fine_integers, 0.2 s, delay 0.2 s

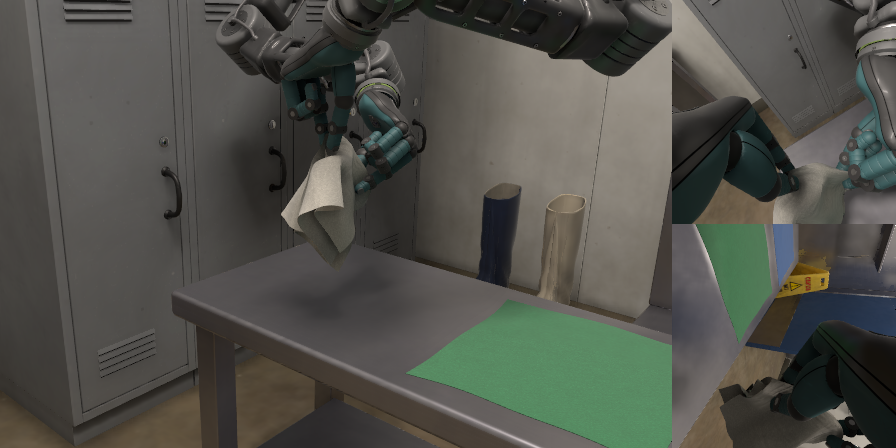R 483 173 618, 82 -5 -58, 6 100 0, 0, tips 15 37 125, 18 52 126, 6 45 63, -10 43 56. L 536 159 683, -8 0 -100, 4 100 0, 0, tips 15 -34 125, 17 -49 125, 6 -45 63, -10 -43 56. Camera 1155 685 831, -74 -60 -30, -64 77 2
48270,17302,61837,703,21826,-378,0,1496,3731,12506,1762,5188,12579,639,4487,6328,-979,4324,5602,53641,15867,68323,-543,-30599,-34,0,1506,-3397,12490,1706,-4850,12473,631,-4492,6265,-1000,-4290,5571

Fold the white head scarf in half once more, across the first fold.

48553,17284,61632,690,21379,-367,2253,1552,2035,12430,1529,7396,12510,641,4344,7152,-975,3997,6507,53645,15829,68321,-535,-30582,-43,0,1730,-5485,11781,2027,-3114,11685,631,-4443,6301,-996,-4204,5637
